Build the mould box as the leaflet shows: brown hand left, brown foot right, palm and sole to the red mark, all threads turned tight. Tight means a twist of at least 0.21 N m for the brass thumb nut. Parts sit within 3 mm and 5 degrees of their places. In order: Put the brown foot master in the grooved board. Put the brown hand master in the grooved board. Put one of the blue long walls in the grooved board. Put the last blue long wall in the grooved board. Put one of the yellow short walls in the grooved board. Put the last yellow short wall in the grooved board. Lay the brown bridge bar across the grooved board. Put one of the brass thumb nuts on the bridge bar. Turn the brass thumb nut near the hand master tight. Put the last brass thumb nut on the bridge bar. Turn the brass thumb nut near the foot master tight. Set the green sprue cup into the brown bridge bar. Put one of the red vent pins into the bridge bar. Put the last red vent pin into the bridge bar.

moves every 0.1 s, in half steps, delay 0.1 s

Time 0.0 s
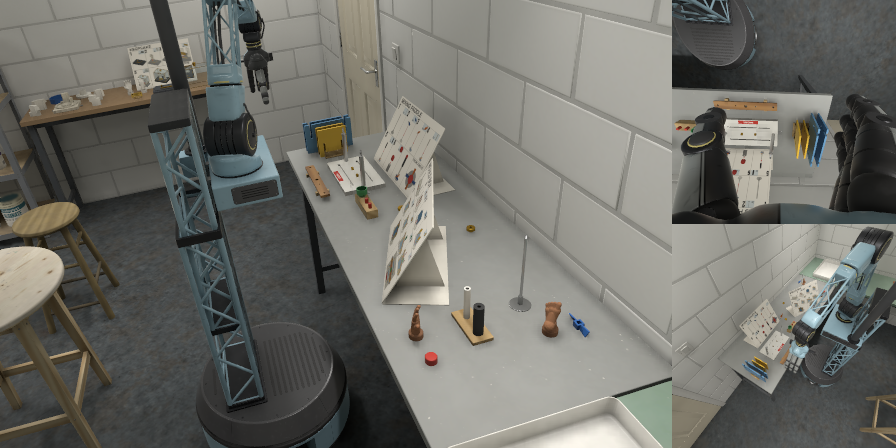C531 R408663788501600500475500597152t500408676i530590678m500590678r470590678e408534690

hold
B502500495
B506500483
B511500467
R507500499 B516499452
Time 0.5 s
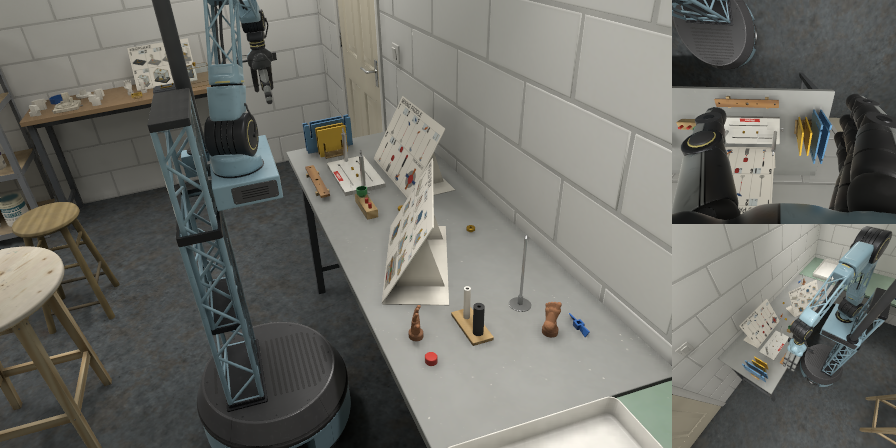C531 R414663788501600500478500598152t500408676i530590678m500590678r470590678e410534689

B519499443
B521499440
B521499441
B518499448
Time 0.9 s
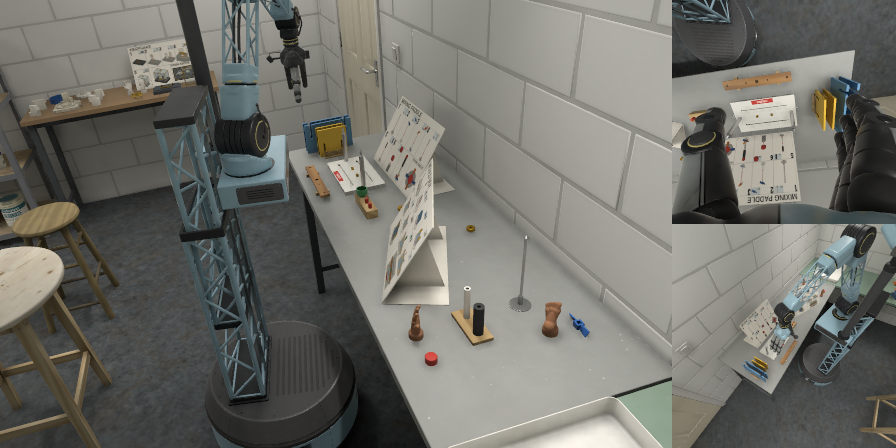C531 R449664783501600500495500600152t500408676i530590678m500590678r470590678e426534687

B514499459
B509500475
B503500491
R496500501
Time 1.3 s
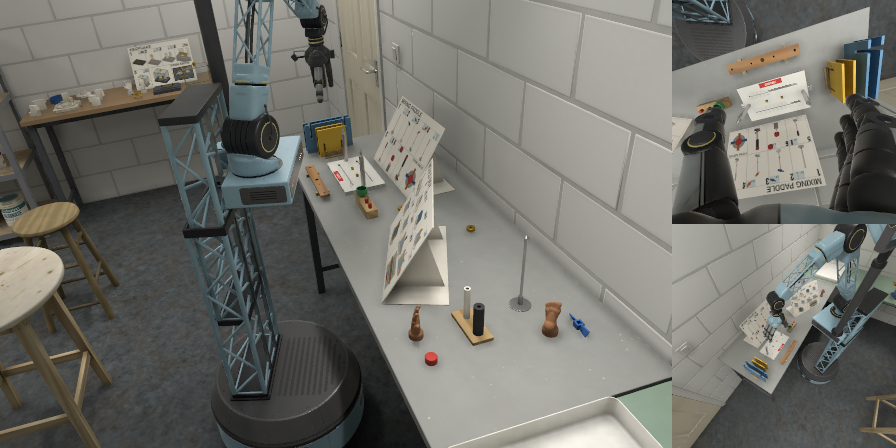C531 R469664776500600500506500600152t500408676i530590678m500590678r470590678e438534683

hold
hold
R501500499
Ri500504499r500504499
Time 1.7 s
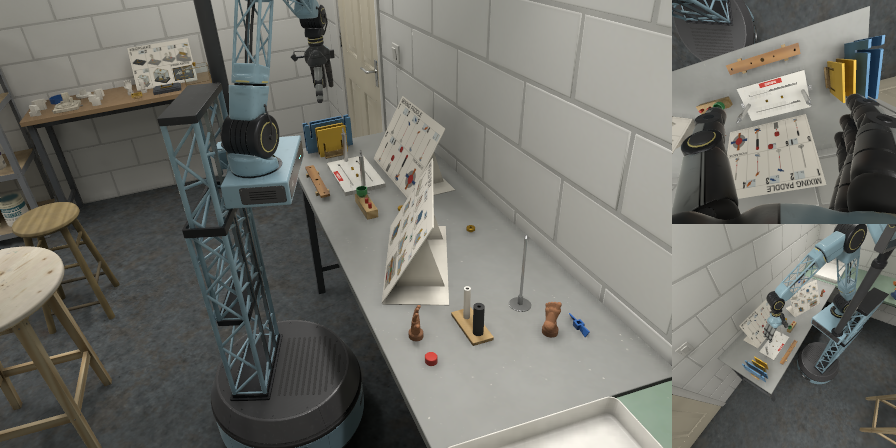C531 R469664776500600500506500600152t500408676i530590678m500590678r470590678e438534683

Ri500514494r500514494
Ri500522488r500522488
Ri500520488r500520488
Ri500516489r500516489
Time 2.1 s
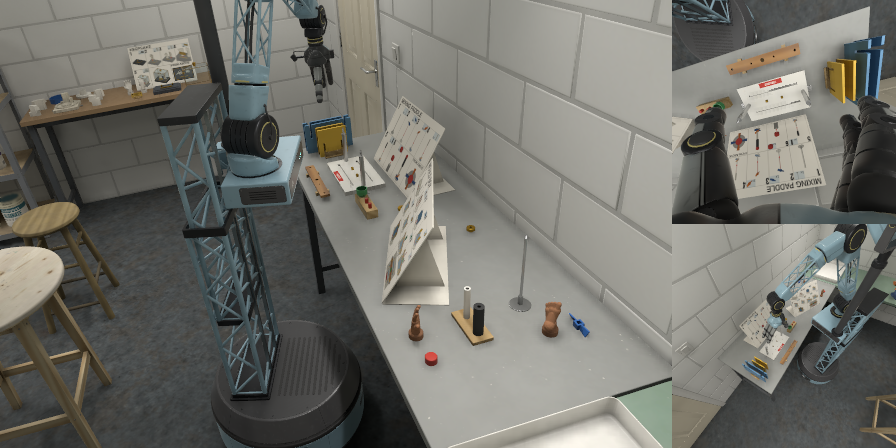C531 R468664777500600500506500600152t500408676i530607670m500590678r470607670e438534683

Ri500514489r500514489
Ri500510491r500510491
hold
Rt500501500
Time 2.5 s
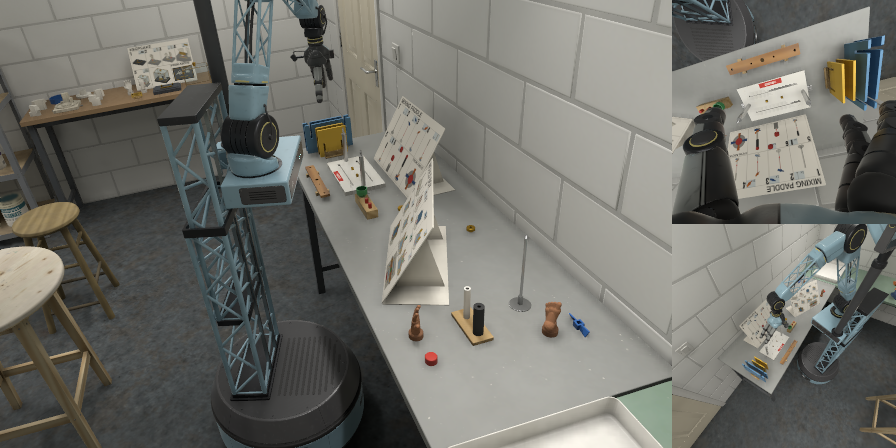C531 R468664777500600500506500600152t500407676i530622658m500590678r470622658e438534683

R521498482500510500500t500504500i500502499m500496500r500502499
R550496457499522501500t500507500m500493500
R580492427499534501500t500510500m500490500
R598490406499544501500t500511500m500490500
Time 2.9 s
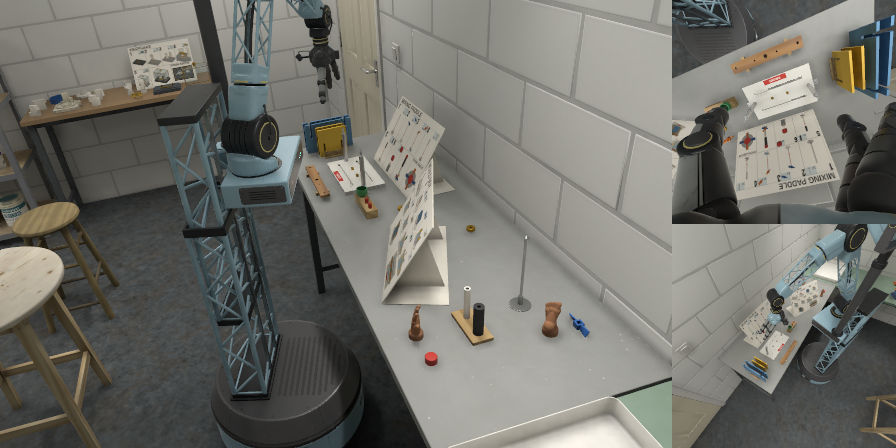C531 R476663770500600499517501599148t500413676i530626656m500584679r470626656e439534680

R606492396499550501500t500509499m500490499
R607494395497552500500t500507499m500490499
R606496391494552500500t500506500m500490500
R604494389494552500500t500506500m500489500
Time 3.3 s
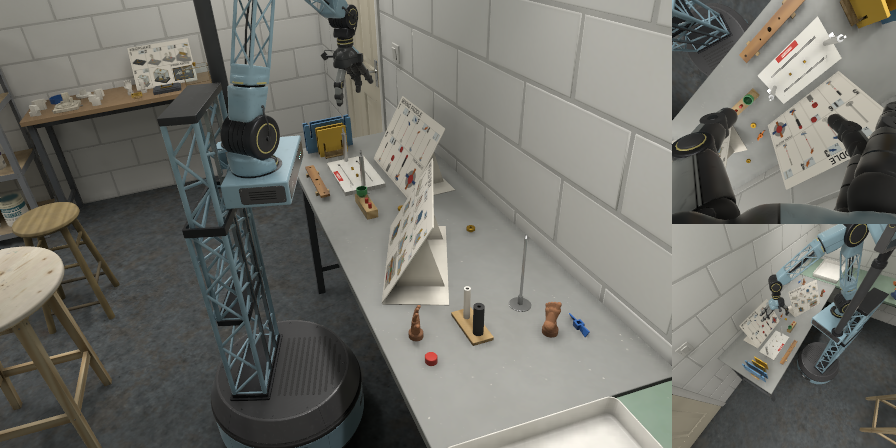C531 R498662748499600498552502585124t500424676i530625657m500571678r470625657e441531671

R600496388494552500500t500507500m500489500
R599496386496552499500t500508500m500488500
R597498385496552499500t500508500m500489500
R596498384496552499500t500508500m500489500
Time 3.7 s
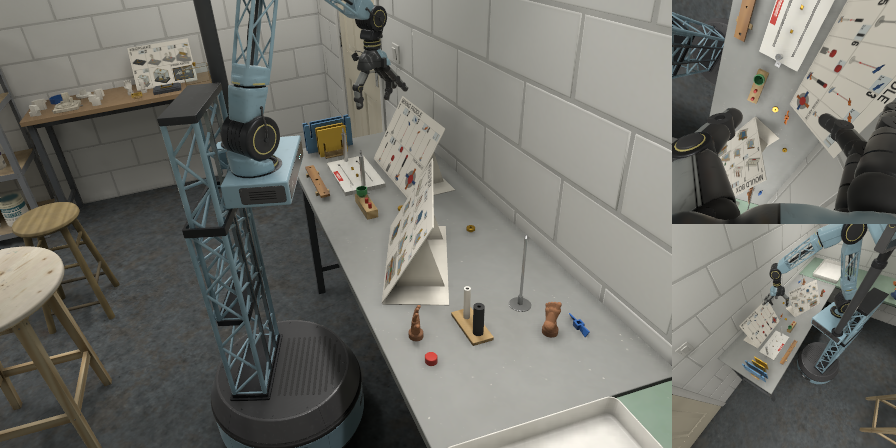C531 R520661723497600497581504558103t500431676i530625657m500557678r470625657e445530665

R593500381493552499500t500509500m500489500e525506497
R590500378493552499500t500509499m500488500
R587502378494552497500t500509499m500488500
R586502376494552497500t500509500m500489500
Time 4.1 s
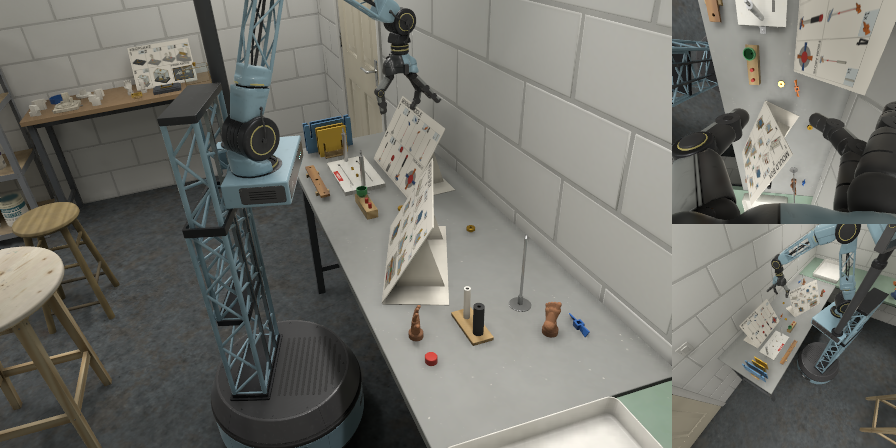C531 R541661697496600495598505521080t500441676i530625657m500544678r470625657e451531663

R582504375494552497500t500509500m500495500
R580506373494552497500t500510500m500496500
R578508371492552497500t500511500
R576508369493554496500t500512500
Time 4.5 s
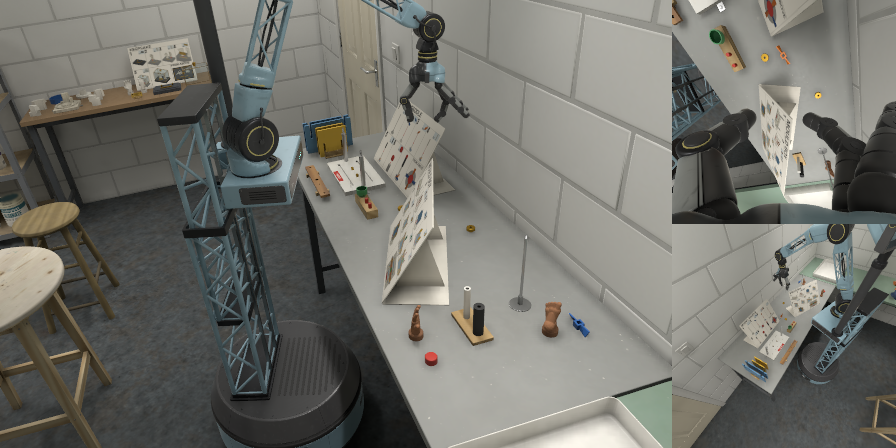C531 R558661669494600493598504480062t500451676i530625657m500536678r470625657e461534662

R572508368493554496500t500501500m500498500e561528502
R569510365493552496500t500505499i500498502m500489498r500498502
R568514366493552496500t500502500i500499500m500499500r500499500
R565516363493552496500t500505500m500502500
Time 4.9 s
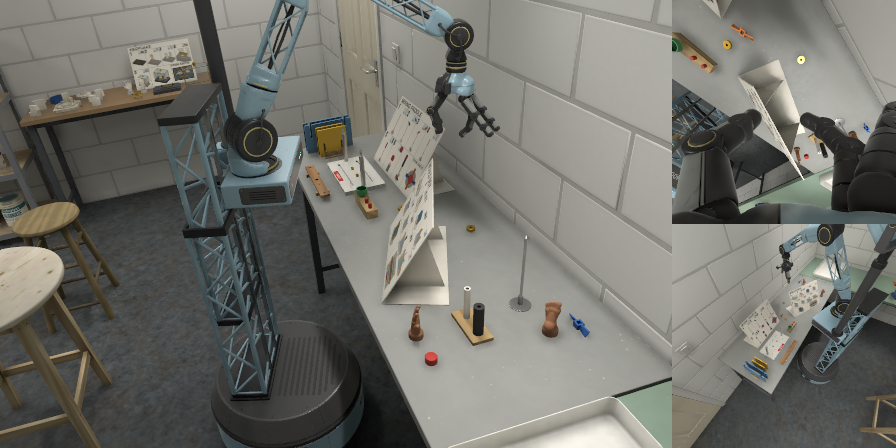C531 R574664640493599491582501443049t500458675i530624657m500530677r470624657e476541662

R561516362493552496500t500504501i500501499r500501499
R558518362492552494500t500503500i500503497m500496499r500503497
R555520362492550494500t500501500m500501500
R552524362492550494500t500501500i500505496r500505496
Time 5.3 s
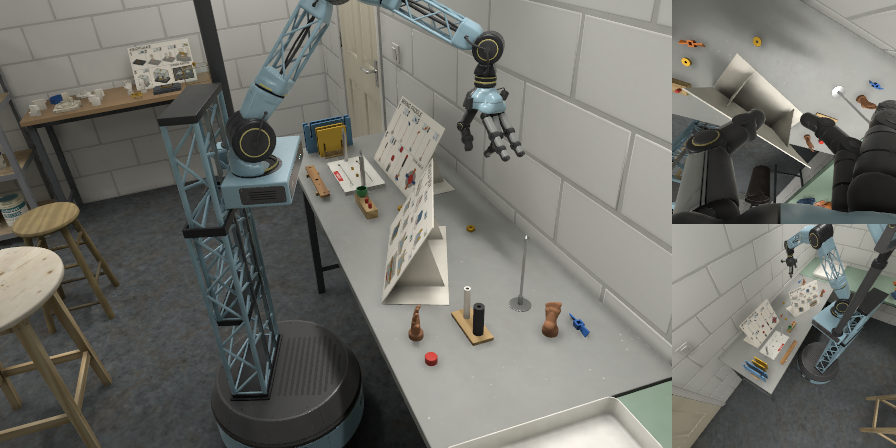C531 R587667609491599489553496415046t500462676i530621661m500532677r470621661e493551657

R549528359493552493500t500501500e577564461
R547530359493550493500
R545534360492550494500i500501499r500501499
R541538359492550494500
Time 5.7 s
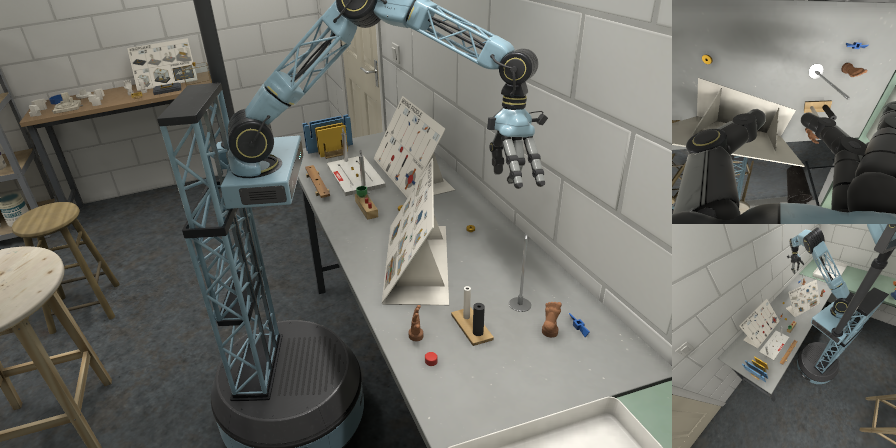C531 R598673579490599488516490402048t500463676i530625657m500534678r470625657e510565647

R537544360492548491500
R535550362492546491500
R532558365493546493500
R530568367493546493500
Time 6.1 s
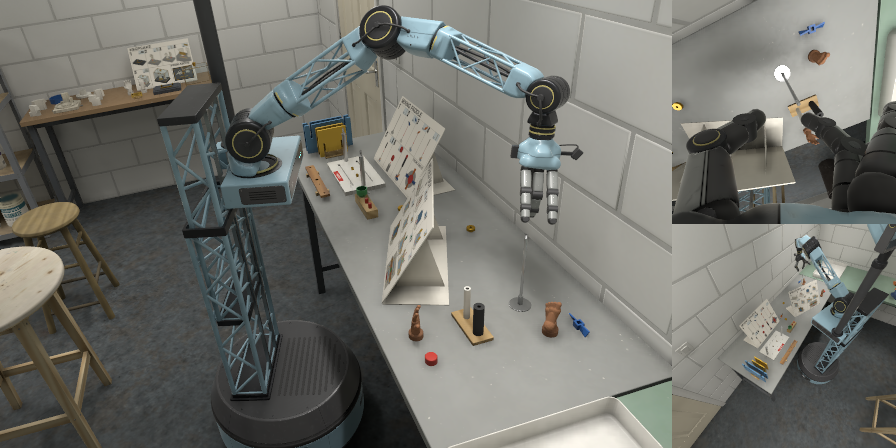C531 R606683548488598486479484404048t500463676i530625657m500534678r470625657e525584630

R525578377493542493500
R522588388493536493500
R516604408493530493500
R512618429494524494500
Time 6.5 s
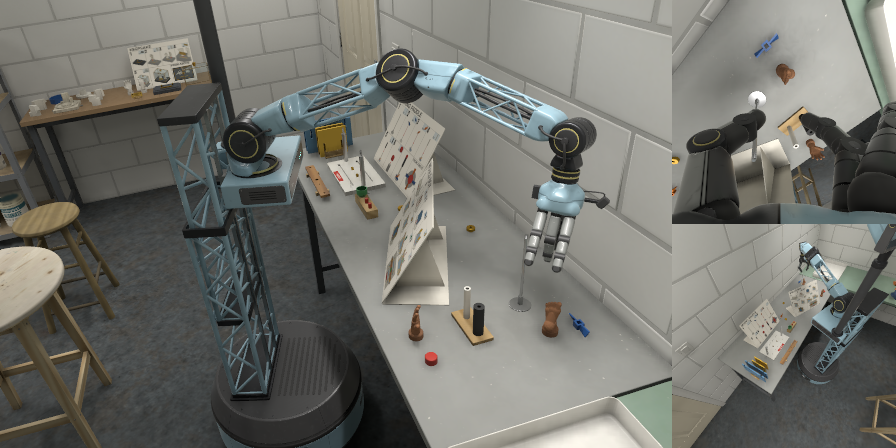C531 R611701522487598485450481415048t500463676i530625657m500534678r470625657e533608608

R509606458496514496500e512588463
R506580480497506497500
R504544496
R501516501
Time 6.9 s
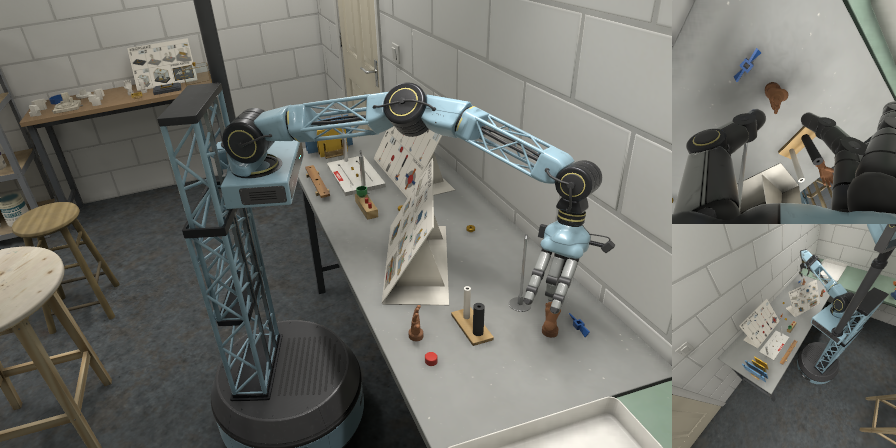C531 R612721514487598484442480421048t500463676i530625657m500534678r470625657e535627598

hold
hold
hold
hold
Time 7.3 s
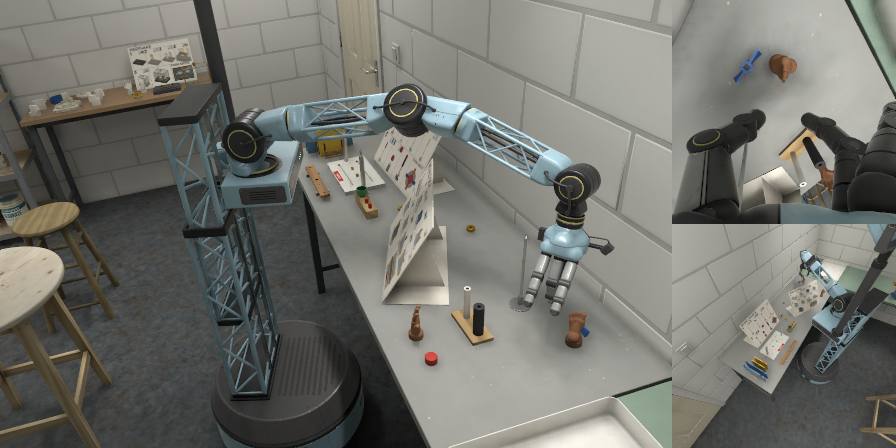C531 R613722514488598484442480421048t500463676i530625657m500534678r470625657e535628598

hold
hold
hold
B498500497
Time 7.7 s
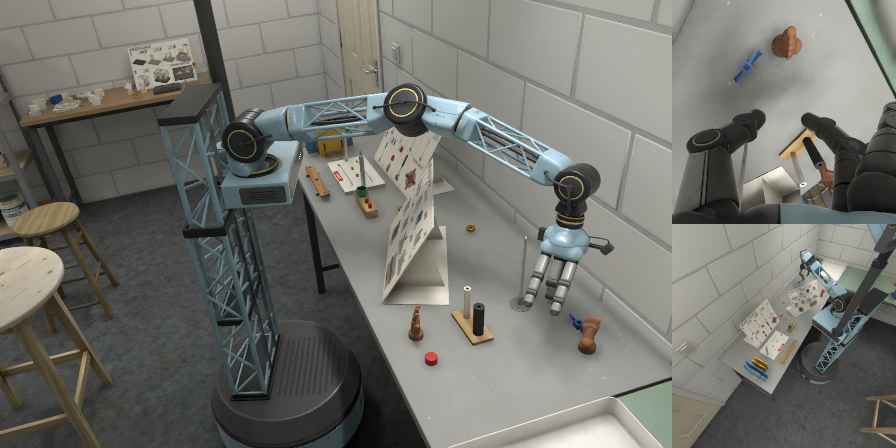C531 R613722514488598484442480421048t500463676i530625657m500534678r470625657e535628598

B489500487
B476501472
R492498494 B464501457
R492496491 B455502447
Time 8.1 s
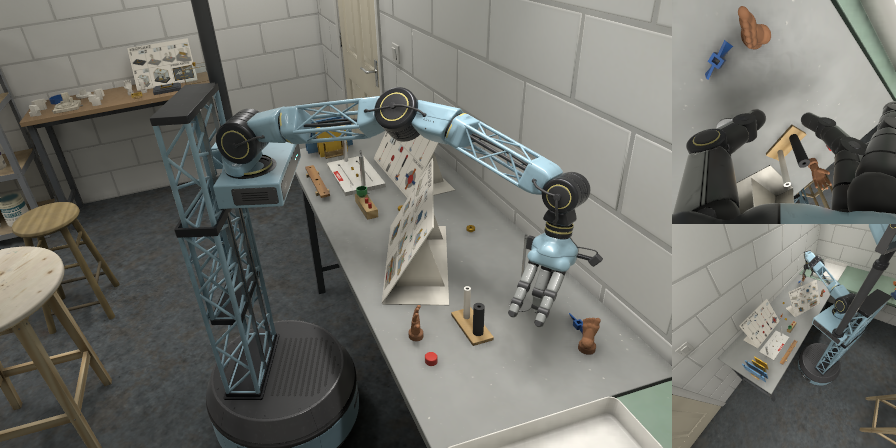C531 R598722502486598484437479425048t500463676i530625657m500534678r470625657e528628593

B449503439
R496498499 B445503435
B444503436
B448503440
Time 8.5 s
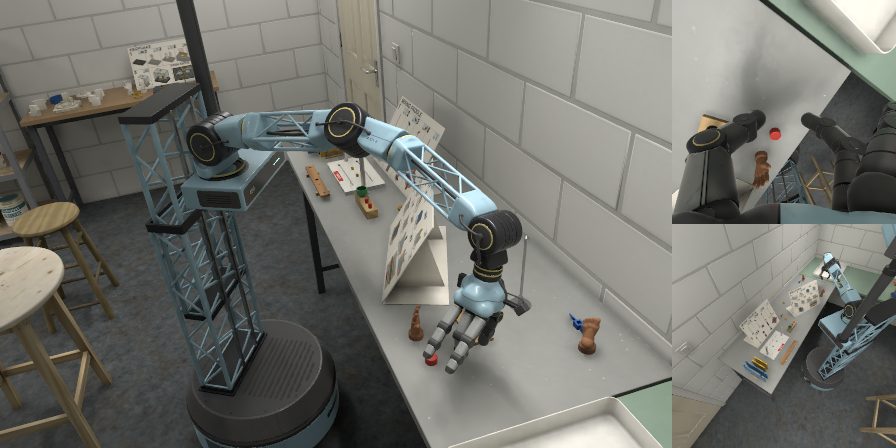C531 R546722471484598488425480438048t500463676i530625657m500534678r470625657e497628574

B455502448
B465502460
R506500503 B476501472
R504502501 B489500488
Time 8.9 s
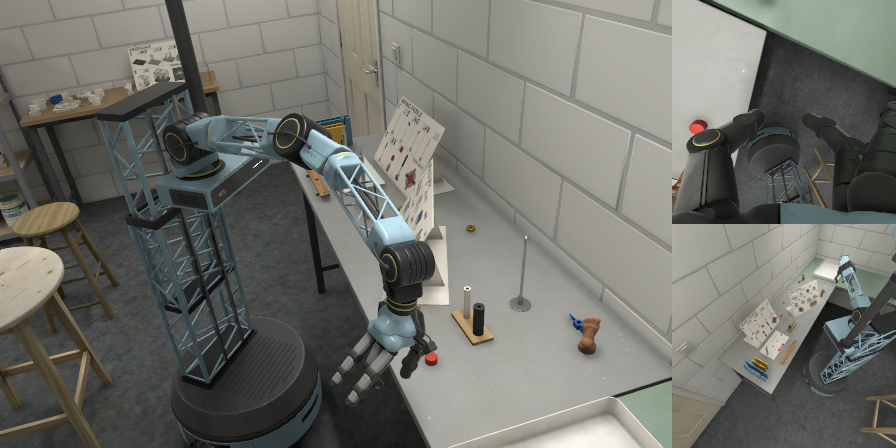C531 R502722454483598490416480449048t500463676i530625657m500534678r470625657e466628562

R510502504 B502500493
B514500484
R497502497 B525500470
B535499458
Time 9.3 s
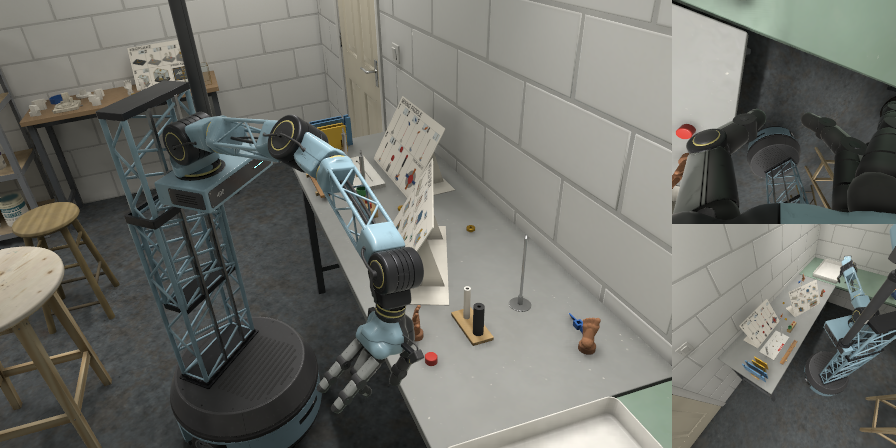C531 R498721448482598490414480453048t500463676i530625657m500534678r470625657e463628559

B543498448
R500502497 B550498441
B555497435
R499500499 B559496430
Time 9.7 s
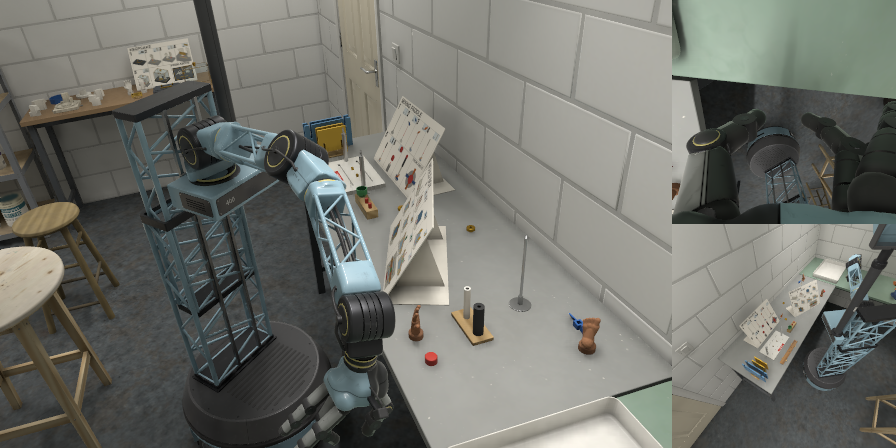C531 R480722418481598493408480467048t500463676i530625657m500534678r470625657e463628535

B561496429
B561496430
B558496432
R497500500 B554497437
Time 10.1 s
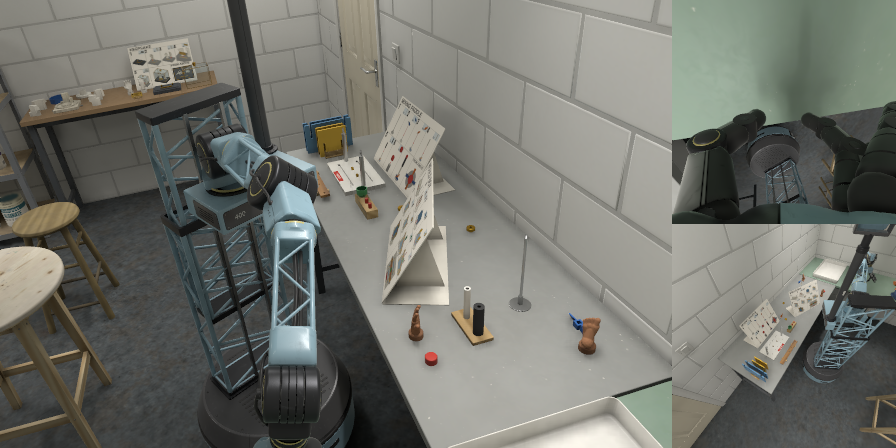C531 R448722383480598498403480488048t500463676i530625657m500534678r470625657e458628501

B548497445
B541498453
R501498501 B532499464
B522499475
